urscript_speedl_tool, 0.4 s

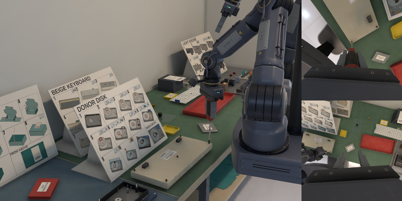R 288 291 1704, -38 92 10, 23 -1 97, 38. L 227 588 1462, 0 100 0, -35 0 94, 29. Base. Camera 754, -1 34 94, 100 2 0

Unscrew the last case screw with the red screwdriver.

speedl(in_tool([0.000, 0.000, 0.000, 0.00, 0.00, 0.00]), a=5) # right
rq_move(166) # right
speedl(in_tool([0.002, 0.003, 0.000, 0.00, 0.01, -1.16]), a=5) # left
rq_move(254) # left
set_base([0.000, 0.000, 0.000])
